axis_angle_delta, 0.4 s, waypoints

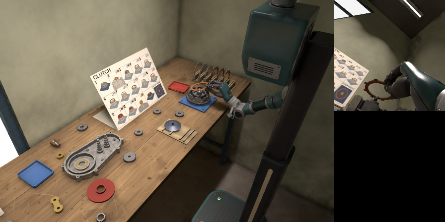R 363 -237 118, 99 1 -10, 10 0 99, 0, tips 15 40 124, 23 53 126, 6 53 125, -10 43 56, -22 42 51. Base. Camera -135 881 861, 45 -65 -61, -81 -58 2

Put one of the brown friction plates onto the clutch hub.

position: 0.1 0.1 -2.5; rotation: 0.30 -0.93 0.24 1.6; thumb: 0.2 1.2 -0.4; index: -0.2 -0.8 -0.3; middle: 0.0 -0.5 -0.3; ring: 0.0 -0.1 0.0; little: 0.1 -0.1 0.1
